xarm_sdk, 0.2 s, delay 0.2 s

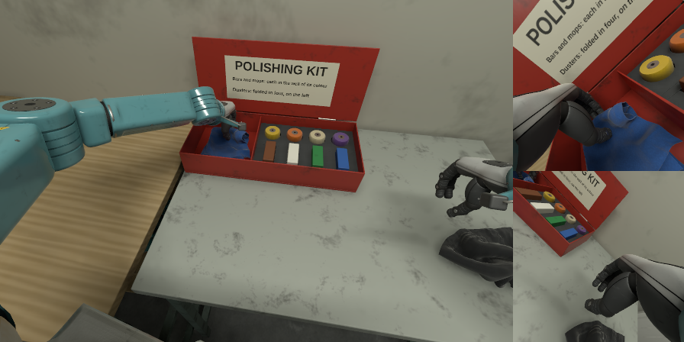R 530 -228 953, 0 0 -100, 97 26 0, 27, tips 15 26 125, 21 68 125, 4 68 125. L 672 309 863, 15 3 -99, -97 -20 -15, 26, tips 15 -26 124, 21 -67 126, 4 -67 126. Base. Head 20 49. Camera 143 27 1356, 62 23 -75, 34 -94 0
right.set_servo_cartesian([530.1, -227.5, 952.8, -179.9, 0.0, 105.1])
right.set_gripper_position(239)
right.move_thumb(15.1, 25.8, 124.6)
right.move_index(20.9, 68.0, 125.3)
right.move_middle(4.1, 67.7, 125.2)
left.set_servo_cartesian([671.9, 309.1, 863.0, -171.1, 0.0, -78.3])
left.set_gripper_position(230)
left.move_thumb(15.0, -26.2, 124.4)
left.move_index(20.8, -67.3, 125.6)
left.move_middle(4.2, -67.1, 125.6)
base.move(0.0, 0.0, 0.0)
head.move(20.2, 48.7)

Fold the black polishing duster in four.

right.set_gripper_position(237)
right.move_thumb(15.2, 26.7, 124.1)
right.move_index(20.9, 68.0, 125.2)
right.move_middle(4.1, 67.6, 125.2)
left.set_servo_cartesian([670.8, 308.9, 882.7, -172.0, -0.1, -78.3])
left.set_gripper_position(231)
left.move_thumb(15.1, -25.9, 124.4)
left.move_index(20.8, -66.8, 125.5)
left.move_middle(4.2, -67.0, 125.5)
base.move(-0.1, 0.0, 0.0)
